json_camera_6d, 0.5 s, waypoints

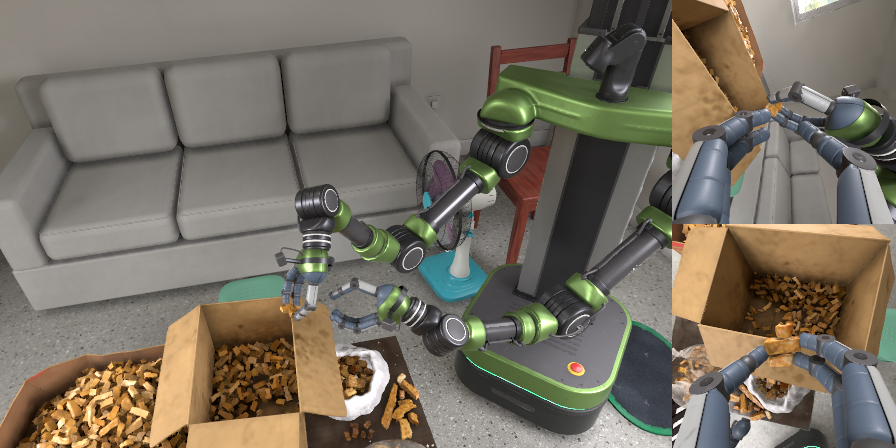R -90 182 1087, -35 86 37, -41 -49 77, 28, tips 0 -25 145, 12 24 146, -12 16 146. L 4 175 1056, -98 4 18, -9 -95 -28, 29, tips 0 24 145, 12 -22 146, -12 -22 146. Camera 1078, -5 -80 -60
{"right": {"position": [-0.090, 0.182, 1.087], "rotation": [-0.843, -0.122, -0.524, -0.407, -0.493, 0.769], "gripper": 0.028, "thumb": [0.000, -0.025, 0.145], "index": [0.012, 0.024, 0.146], "middle": [-0.012, 0.016, 0.146]}, "left": {"position": [0.004, 0.175, 1.056], "rotation": [-0.159, 0.295, -0.942, -0.088, -0.955, -0.284], "gripper": 0.029, "thumb": [0.000, 0.024, 0.145], "index": [0.012, -0.022, 0.146], "middle": [-0.012, -0.022, 0.146]}}

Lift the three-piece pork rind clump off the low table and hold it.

{"right": {"position": [-0.060, 0.177, 1.083], "rotation": [-0.984, -0.081, -0.156, -0.114, -0.380, 0.918], "gripper": 0.013, "thumb": [0.000, -0.022, 0.145], "index": [0.012, 0.019, 0.145], "middle": [-0.012, 0.014, 0.146]}, "left": {"position": [0.002, 0.175, 1.056], "rotation": [-0.159, 0.295, -0.942, -0.088, -0.955, -0.284], "gripper": 0.029, "thumb": [0.000, 0.024, 0.146], "index": [0.012, -0.023, 0.147], "middle": [-0.012, -0.023, 0.147]}}
